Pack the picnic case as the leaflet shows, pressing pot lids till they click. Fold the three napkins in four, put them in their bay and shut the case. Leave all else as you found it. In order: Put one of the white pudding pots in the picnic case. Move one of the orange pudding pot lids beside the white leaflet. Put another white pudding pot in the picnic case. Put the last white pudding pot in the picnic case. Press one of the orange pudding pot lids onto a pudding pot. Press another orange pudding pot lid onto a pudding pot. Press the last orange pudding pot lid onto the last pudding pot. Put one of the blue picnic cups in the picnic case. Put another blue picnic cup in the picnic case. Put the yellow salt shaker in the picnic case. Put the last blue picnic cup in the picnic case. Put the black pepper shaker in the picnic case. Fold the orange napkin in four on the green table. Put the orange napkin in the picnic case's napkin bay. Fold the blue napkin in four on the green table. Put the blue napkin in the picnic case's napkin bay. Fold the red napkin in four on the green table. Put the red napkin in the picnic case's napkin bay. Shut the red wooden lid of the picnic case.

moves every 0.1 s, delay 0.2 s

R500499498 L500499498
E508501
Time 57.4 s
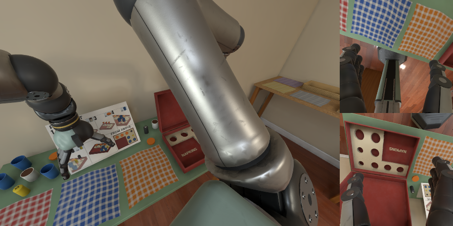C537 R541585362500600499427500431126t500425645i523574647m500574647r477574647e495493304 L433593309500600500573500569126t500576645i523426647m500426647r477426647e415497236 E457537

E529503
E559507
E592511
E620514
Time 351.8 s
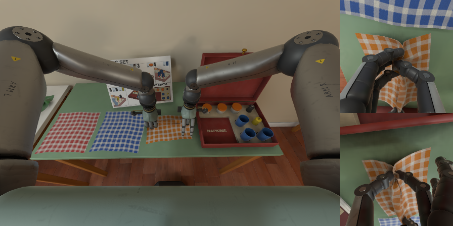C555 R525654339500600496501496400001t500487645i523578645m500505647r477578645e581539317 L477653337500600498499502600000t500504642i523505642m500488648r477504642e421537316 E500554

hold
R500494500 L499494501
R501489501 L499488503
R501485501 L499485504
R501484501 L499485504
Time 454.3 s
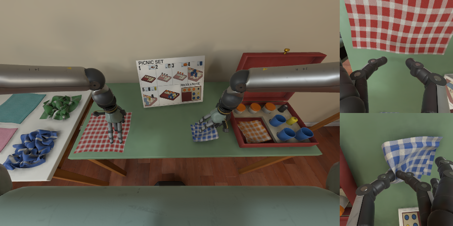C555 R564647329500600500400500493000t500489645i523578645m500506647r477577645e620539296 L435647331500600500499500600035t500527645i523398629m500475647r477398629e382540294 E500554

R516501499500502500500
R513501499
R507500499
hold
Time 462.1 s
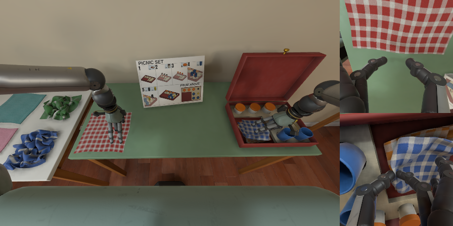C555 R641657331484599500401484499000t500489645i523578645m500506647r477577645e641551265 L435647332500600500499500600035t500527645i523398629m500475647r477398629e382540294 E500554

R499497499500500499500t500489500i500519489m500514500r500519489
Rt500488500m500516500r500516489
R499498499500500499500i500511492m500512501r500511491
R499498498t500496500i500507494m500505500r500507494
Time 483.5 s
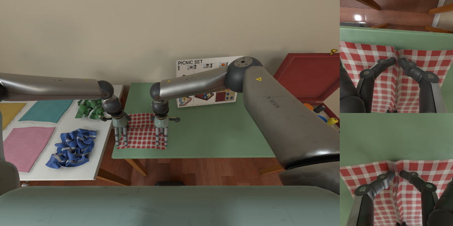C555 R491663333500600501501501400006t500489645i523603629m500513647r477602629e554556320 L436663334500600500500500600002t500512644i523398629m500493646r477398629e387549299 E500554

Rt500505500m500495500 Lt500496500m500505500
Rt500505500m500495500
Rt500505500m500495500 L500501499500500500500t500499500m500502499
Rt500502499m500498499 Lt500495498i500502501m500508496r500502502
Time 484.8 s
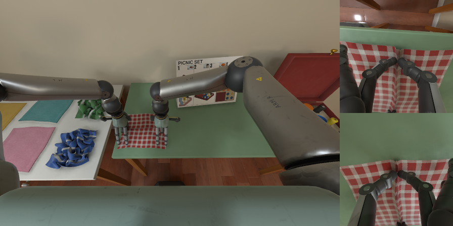C555 R491663333500600501501501400000t500493646i523593637m500510647r477592637e554556320 L436663335500600500500500600000t500511645i523411639m500494647r477409638e387549299 E500554

R501488499i500493504r500493504 L501488499i500507504r500503501
R502485499i500493504r500493504 L502485500i500506503r500502501
R503485500i500493504r500493503 L503485500i500505502r500503501e502491501
R503486501i500494503 L502485501r500505502e502490501
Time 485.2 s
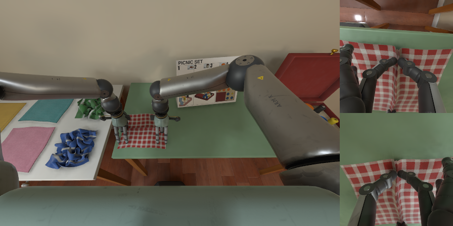C555 R491660332500600500501500400000t500493646i523585641m500509647r477584642e556553320 L436659334500600500500500600000t500512645i523418643m500494647r477415642e386547298 E500554

R504487502r500496501 L502486502r500504502
R504488502 L503488503r500505502
R503491501 L503491501r500504502
Ri500499500 L501495500
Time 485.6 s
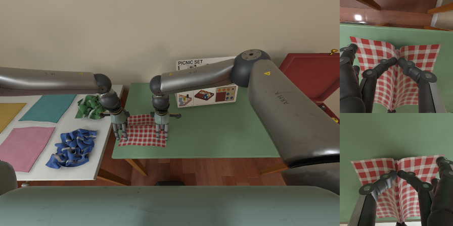C555 R492654334500600500501500400000t500493646i523579645m500509647r477578645e557550320 L437654335500600500500500600000t500512645i523423645m500494647r477419643e386543298 E500554

hold
R501499499
hold
hold
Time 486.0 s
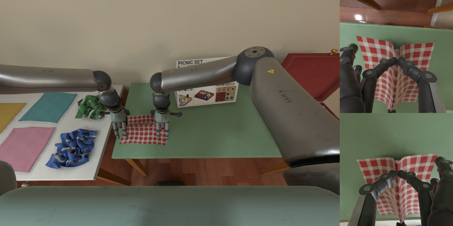C555 R492653334500600500501500400000t500493646i523578645m500510648r477577645e558549320 L437652336500600500500500600000t500512645i523423645m500494647r477422645e386542298 E500554

hold
hold
hold
hold
hold
hold
R502499499
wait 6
R505495501 L504494501
R508490503 L508489503
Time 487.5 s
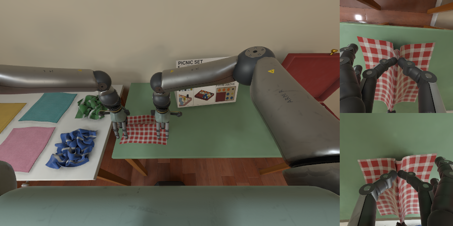C555 R492653334500600500501500400000t500493646i523578645m500510648r477577645e558549320 L437652336500600500500500600000t500512645i523423645m500494647r477422645e386542298 E500554

R511486504 L511487504
R513485505 L512485505
R513485505 L512485505
R513485505 L512485505
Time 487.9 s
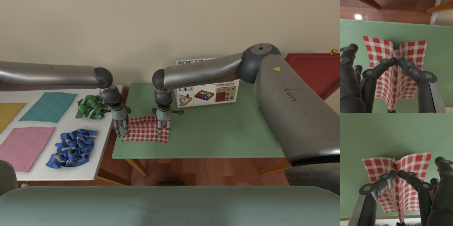C555 R496648336500600500500500400000t500493646i523578645m500510648r477577645e562546320 L441648338500600500500500600000t500512645i523423645m500494647r477422645e389540299 E500554

R513487504 L513486505
R514488504 L514487505
R517488505e512489498 L516488505
R517489504e510484497 L517489504
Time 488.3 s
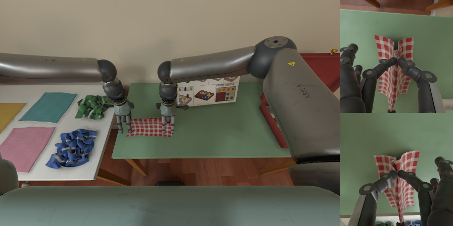C555 R501643338500600500501500400000t500493646i523578645m500510648r477577645e567542320 L446642340500600500500500600000t500512645i523423645m500494647r477422645e393537302 E500554

R517490504e510482496 L517490504
R518491503e512486496 L517491503
R518491503e513493497 L517492503
R518492503 L518492503
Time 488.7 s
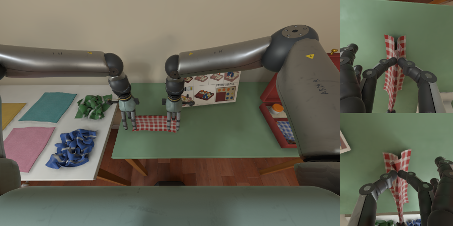C555 R508638341500600500500500400000t500493646i523578645m500510648r477577645e573534318 L453637343500600500500500600000t500512645i523423645m500494647r477422645e398535305 E500554

R519493503 L518492503
R519492503 L518492503
R519491503 L518492504e519494508
R518492503 L517492503
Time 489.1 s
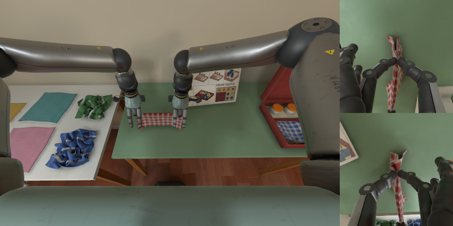C555 R516635343500600500501500400000t500493646i523578645m500510648r477577645e579533316 L460634344500600500500500600000t500512645i523423645m500494647r477422645e404534308 E500554

R516494502 L514493502
R512495502 L511494502
R506496501 L506496501
hold
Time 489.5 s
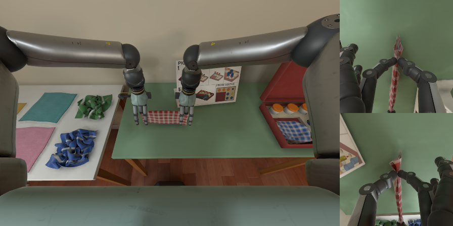C555 R522632344500600500500500400000t500493646i523578645m500510648r477577645e585531314 L467631346500600500500500600000t500512645i523423645m500494647r477422645e409532310 E500554

hold
hold
hold
hold
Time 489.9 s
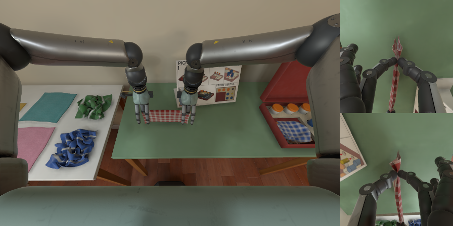C555 R523631345500600500500500400000t500493646i523578645m500510648r477577645e585531314 L468631347500600500500500600000t500512645i523423645m500494647r477422645e410532311 E500554

L499500499
hold
hold
hold
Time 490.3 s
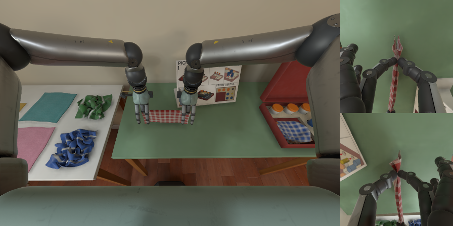C555 R523631345500600500500500400000t500493646i523578645m500510648r477577645e585531314 L468631347500600500500500600000t500512645i523423645m500494647r477422645e410532310 E500554

hold
hold
hold
hold
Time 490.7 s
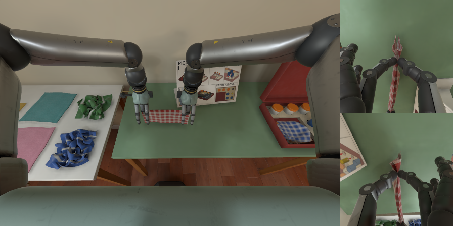C555 R523632345500600500500500400000t500493646i523578645m500510648r477577645e585531314 L468631347500600500500500600000t500512645i523423645m500494647r477422645e410532310 E500554

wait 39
R500503495 L500502495
R500507491 L500506491
R500508489 L500508489
R500508489 L500508489
R501509489 L500509489
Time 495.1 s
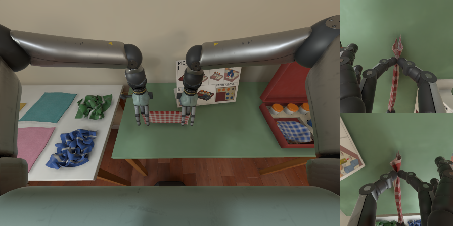C555 R523634342500600500500500400000t500493646i523578645m500510648r477577645e586532314 L468633344500600500500500600000t500512645i523423645m500494647r477422645e409533310 E500554

R501508489 L500508490
R500508490 L500508489
R500508490 L499508489
R500508489 L499508489
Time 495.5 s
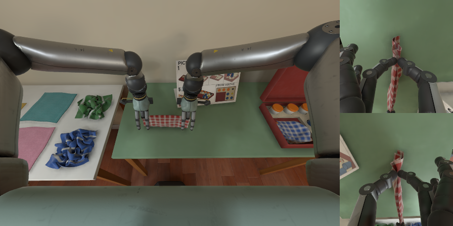C555 R523638338500600500500500400000t500493646i523578645m500510648r477577645e586535315 L468637340500600500500500600000t500512645i523423645m500494647r477422645e408535310 E500554

R500508489 L500508488
R501509489 L500508489
R501508489 L500508489
R500508489 L500509489
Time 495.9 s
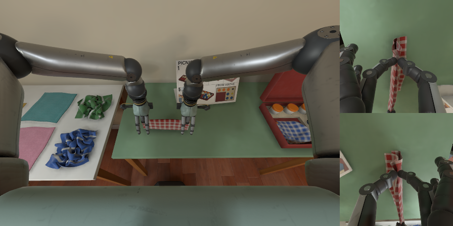C555 R523642334500600500501500400000t500493646i523578645m500510648r477577645e587537315 L468641336500600500500500600000t500512645i523423645m500494647r477422645e406538310 E500554

R500509489e498503501 L500509489
R500509490 L500508490
R500508490 L499508490
R500508489 L500509490
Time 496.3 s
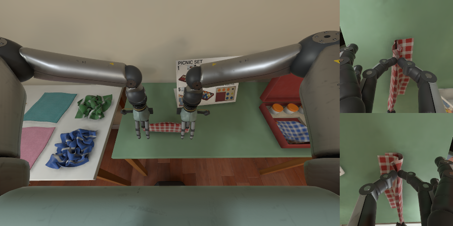C555 R523646330500600500500500400000t500493646i523578645m500510648r477577645e587539315 L468645331500600500500500600000t500512645i523423645m500494647r477422645e406540310 E500554

R501508490 L500508489
R501509490 L500508490
R500509490 L500509490
R500509490 L500509490
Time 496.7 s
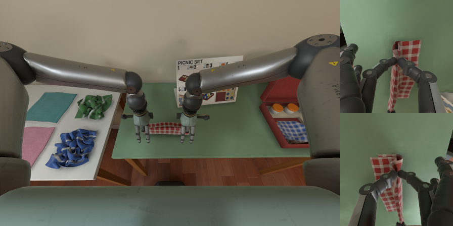C555 R524649326500600500500500400000t500493646i523578645m500510648r477577645e587542316 L468649327500600500500500600000t500512645i523423645m500494647r477422645e405543310 E500554

R500509490 L500508490e501503501
R501509489 L500509490
R501509490 L500509490
R500509490 L500509489
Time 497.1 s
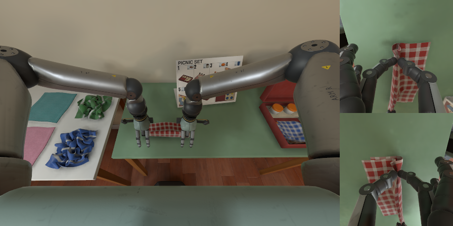C555 R523654321500600500500500400000t500493646i523578645m500510648r477577645e587545316 L468653323500600500500500600000t500512645i523423645m500494647r477422645e406545311 E500554

R500509490 L500508490
R500509490 L499508490
R500508490 L500509490
R500508490 L500508490
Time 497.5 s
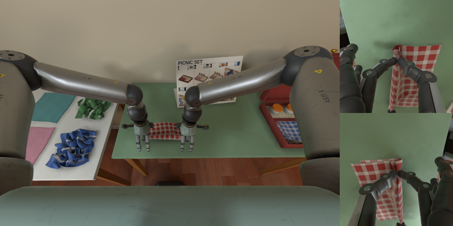C555 R524658317500600500501500400000t500493646i523578645m500510648r477577645e586548316 L468658319500600500500500600000t500512645i523423645m500494647r477422645e405548311 E500554

R501507491 L500506491
R501504494 L500503494
L500501497
R500499499
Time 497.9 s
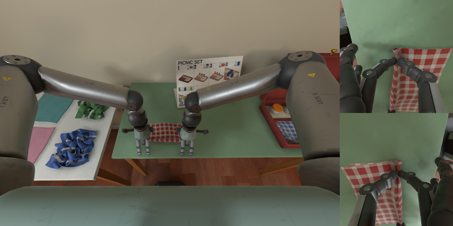C555 R524662314500600500500500400000t500493646i523578645m500510648r477577645e586551317 L468661316500600500500500600000t500512645i523423645m500494647r477422645e406551311 E500554

hold
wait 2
R501499497t500507496i500502499m500488494r500503499 L500499497t500493497i500497499m500511495r500498499
R501499495t500497498i500511494m500498497r500513494 L500499495t500502498i500489494m500499497r500488494
R500499494t500485499i500520488m500510499r500520488 L500499494t500511499i500484491m500486499r500486492
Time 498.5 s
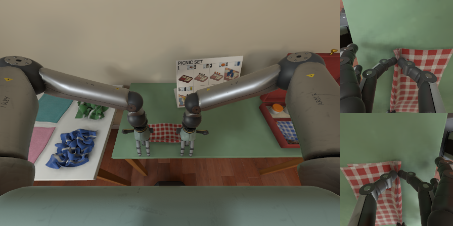C555 R523662314500600500501500400000t500493646i523578645m500510648r477577645e586551317 L468661316500600500500500600000t500512645i523423645m500494647r477422645e406551311 E500554

R500499493t500481500m500515500r500518489 L500498494t500515500i500482489m500481500r500483489
R500499493t500483500i500513491m500516501r500513491 L500498493i500484489m500482501r500487491
R500499494t500490500i500508494m500509500r500508494 L500499494r500489491
R500499494i500506496r500505496 L500499494i500494495m500496500r500492494
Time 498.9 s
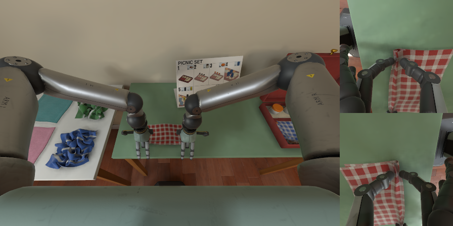C555 R524662311500600500501500400020t500481645i523595635m500519647r477596634e586551317 L468661313500600500500500600021t500521645i523405636m500482647r477407637e405551311 E500554

R500499494i500504497 L500499494
R499499494 L500499494
R499498493 L500499493
R500498493 L501498493
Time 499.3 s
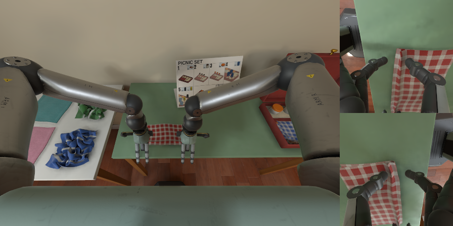C555 R524662309500600500501500400033t500474645i523602629m500525646r477603629e586551317 L468661311500600500500500600033t500526645i523397629m500475647r477397629e405551311 E500554

R501499494 L501498494
hold
hold
L500500499
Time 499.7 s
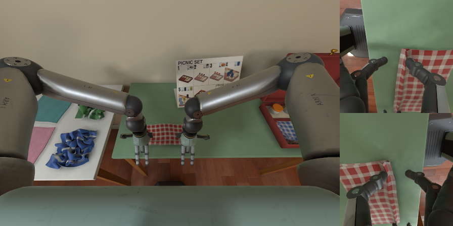C555 R524661307500600500501500400033t500474645i523602630m500525646r477603629e586551317 L468660309500600500500500600033t500526645i523397629m500475647r477397629e405551311 E500554

hold
R500498498 L500499498t500501500m500499500
R500495494 L500497495t500505500m500495500
R500490491 L500494493t500508500m500492500
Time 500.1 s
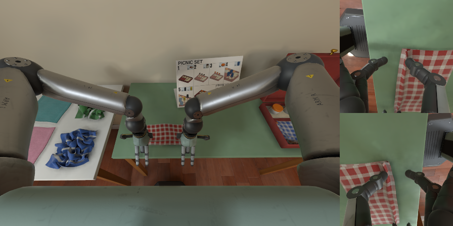C555 R524661307500600500501500400033t500474645i523602630m500525646r477603629e586551317 L468661308500600500500500600033t500527645i523397629m500475647r477397629e405552311 E500554

R500483493500501500500 L498489492t500511500m500489500
R499477497500502500500e501483499 L497485493t500512500m500488500
R497479502500506500500e499484500 L495482496t500513500m500488500e494485496
R495484506500510500500e498489500 L493481497t500513500m500488500
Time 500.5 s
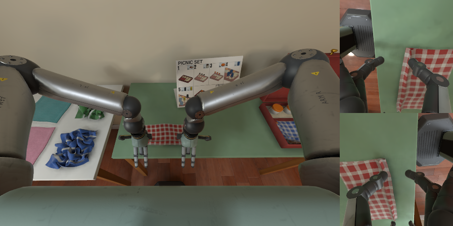C555 R523654304500600500499500400033t500474645i523602630m500525646r477603629e586546316 L467656306500600500500500600053t500536645i523397629m500465647r477397629e403549310 E500554

R494491508500514500500 L491483497t500513500m500488500
R493494509500516500500 L488485497t500513500m500488500
R492495509500517500500 L485487497t500513500m500488500
R492495509500518500500 L483489497t500513500m500488500
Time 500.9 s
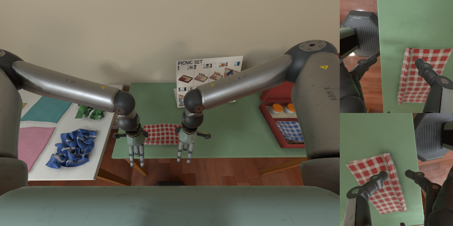C555 R521650308500600500479500402033t500474645i523602630m500525646r477603629e585544317 L463649305500600500500500600081t500550646i523397629m500451647r477397629e398543307 E500554

R492494509500518500500 L482490497t500513499m500488499
R493494509500517501500 L482491497t500513499m500488499
R493495509500517501500 L482491497t500512500m500488500
R493495509500518500500 L482491496m500489500
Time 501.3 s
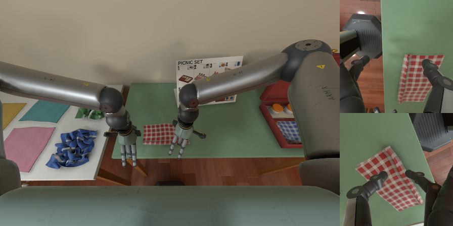C555 R517648312500600500454500411033t500474645i523602630m500525646r477603629e583544317 L455645304500600500500500600109t500564645i523397629m500437647r477397629e390540301 E500554

R491496509500518500500 L482491496
R489498508500518500500e491500503 L481491497t500505499
R489500507500517500500e490500503 L482492497
R489500507500517500500 L482491497
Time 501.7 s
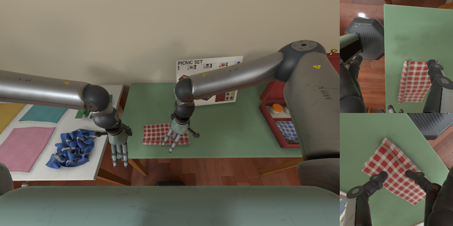C555 R513646317500600500431500428033t500474645i523602630m500525646r477603629e580544318 L447641303500600500500500600126t500572645i523397629m500426646r477397629e381539293 E500554

R488501507500518500500 L482491497
R488501507500518501500 L483491497e485495481
R488501507500517501500 L483491496
R488500507501517500500e485499502 L482490497
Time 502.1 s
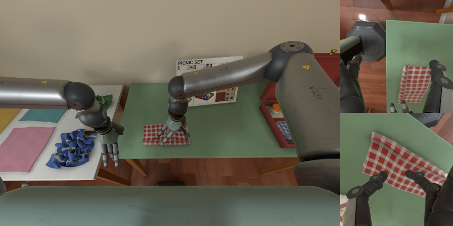C555 R508647320500600500414500449033t500474645i523602630m500525646r477603629e575546319 L439637302500600500500500600126t500576644i523397629m500426646r477397629e374537284 E500554

R488501506501517500500e484492502 L482491497
R488500507500518501500e485495501 L482491497
R489500507500517501500 L483491497
R490501506500516500500 L484491497
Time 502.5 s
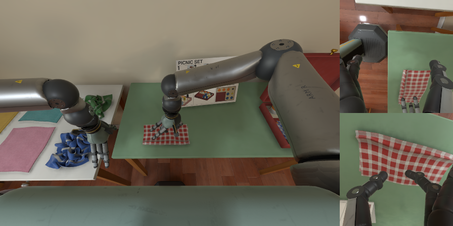C555 R501647324500600500403500477033t500474645i523602630m500525646r477603629e569545320 L429633301500600500500500600126t500576644i523397629m500426646r477397629e368537274 E500554

R492501505500514500500 L485492497
R492500504500511501500e489499500 L486492497
R495500503500508501500e492492500 L489494498
R497499502501506500500e493493500 L492495498
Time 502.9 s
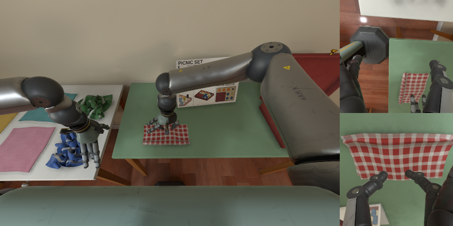C555 R498648326500600500400500494033t500474645i523602630m500525646r477603629e564546320 L423630300500600500500500600126t500576644i523397629m500426646r477397629e363539265 E500554

R499499500
hold
hold
hold
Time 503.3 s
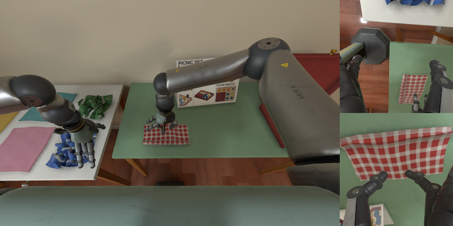C555 R497648327501600500400501500033t500474645i523602630m500525646r477603629e563544320 L421629300500600500500500600126t500576644i523397629m500426646r477397629e362540262 E500554

hold
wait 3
L502499499
hold
hold
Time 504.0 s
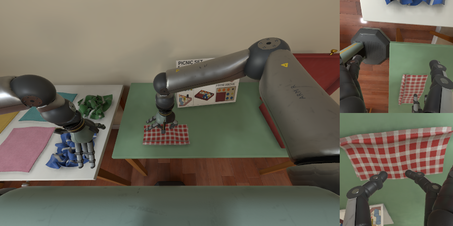C555 R497648327500600500400500500033t500474645i523602630m500525646r477603629e563544320 L421629300500600500500500600126t500576644i523397629m500426646r477397629e362540262 E500554

hold
R500505499
R500511499500499500500
R500514499500498500500
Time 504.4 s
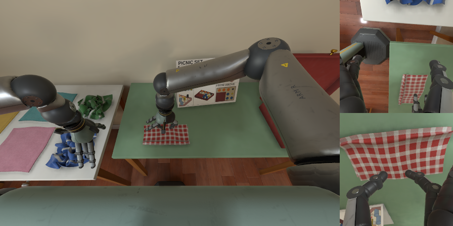C555 R496649327500600500400500500033t500474645i523602630m500525646r477603629e562545320 L421629300500600500500500600126t500576644i523397629m500426646r477397629e362540263 E500554

R500515500500498500500
R500515500500498500500
R500515499500498501500
R501515499
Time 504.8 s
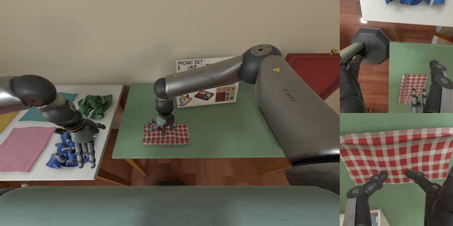C555 R496656328501600500400501497033t500474645i523602630m500525646r477603629e561549320 L421629300500600500500500600126t500576644i523397629m500426646r477397629e362540262 E500554

R502514499
R501513500
R500511500
R501506498
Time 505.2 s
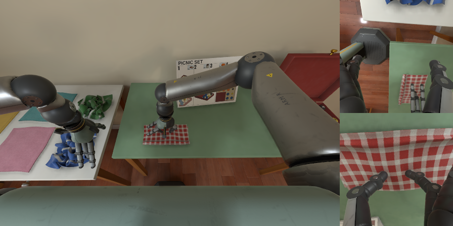C555 R496662328500600500400500496033t500474645i523602630m500525646r477603629e560554320 L421629300500600500500500600126t500576644i523397629m500426646r477397629e362540262 E500554

R501502498
R501502499e497497500
R501502499500500500500e496497500
Re498501500
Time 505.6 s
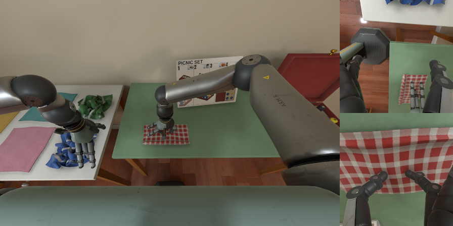C555 R496664328500600500400500496033t500474645i523602630m500525646r477603629e559554321 L421629300500600500500500600126t500576644i523397629m500426646r477397629e362540263 E500554

hold
Rm500500501
Rt500501501m500499501
Rt500504500m500496500
Rm500495500
Rt500505500m500495500
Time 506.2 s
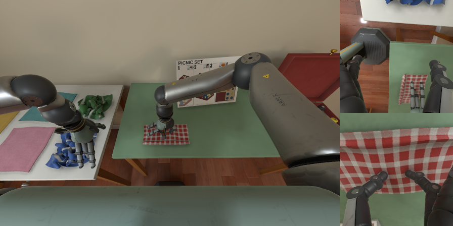C555 R496663328500600500400500496032t500474645i523602630m500524647r477603629e559553321 L421629300500600500500500600126t500576644i523397629m500426646r477397629e362539263 E500554

Rt500505500m500495500
Rm500495500
Rt500504500m500495500
Rt500504500m500496500
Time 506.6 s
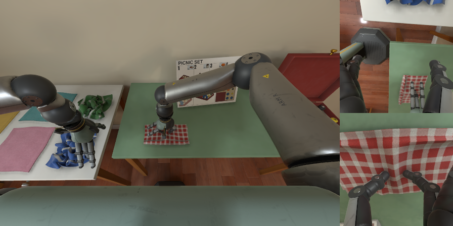C555 R496663328500600500400500496022t500479645i523602630m500519646r477603629e559553321 L421629300500600500500500600126t500576644i523397629m500426646r477397629e362540263 E500554

Rt500504500m500496500
Rt500504500m500496500
Rt500504500m500496500
Rm500496500
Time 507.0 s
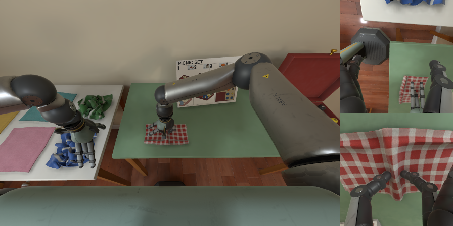C555 R496663328500600500400500496014t500482644i523602630m500514646r477603629e559553321 L421629300500600500500500600126t500576644i523397629m500426646r477397629e362540263 E500554

Rt500504501m500496501
Rm500496501
Rt500504500m500496500
Rt500505500m500495500
